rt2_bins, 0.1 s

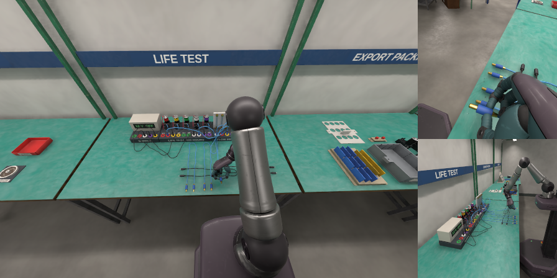R 367 77 71, -45 -2 -89, -2 100 -1, 1, tips 18 36 105, 18 58 107, 7 46 62, -10 44 56, -22 42 50. Base. Camera 22 152 786, 67 -2 -74, -3 -100 0

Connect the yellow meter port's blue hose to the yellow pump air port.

0 136 135 134 129 114 129 255 128 128 128 128 128 128 128 128 128 128 128 128 128 128 128 128 128 128
